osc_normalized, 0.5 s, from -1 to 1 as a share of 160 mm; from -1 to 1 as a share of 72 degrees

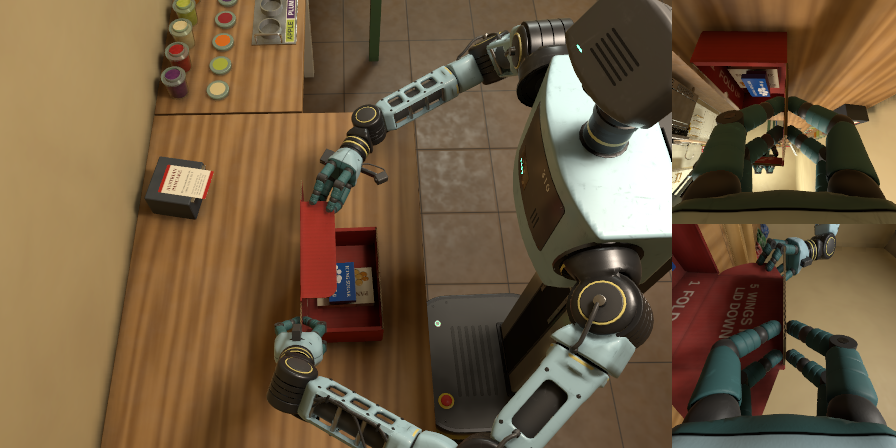R 469 -99 1087, 47 88 2, -4 0 100, 3, tips 19 -10 128, 19 9 129, -19 9 128, -19 -10 129. L 513 141 1042, -2 -64 -77, 100 -2 -2, 0, tips 19 9 128, 19 -5 128, -19 -6 128, -19 7 128. Base. Camera 434 512 2184, 1 -46 -89, -100 3 -3

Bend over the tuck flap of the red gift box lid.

[0.011, -0.341, 0.041, -0.168, -0.196, 0.167, 0.45, 0.000, -0.082, 0.018, 0.000, 0.103, 0.020, 0.000, 0.099, 0.018, 0.000, -0.087, 0.017, -0.001, -0.005, 0.001, 0.000, 0.000, 0.000, 1.00, 0.000, 0.000, 0.000, 0.000, 0.000, 0.000, 0.000, 0.000, 0.000, 0.000, 0.000, 0.000, 0.000, 0.000, 0.000]
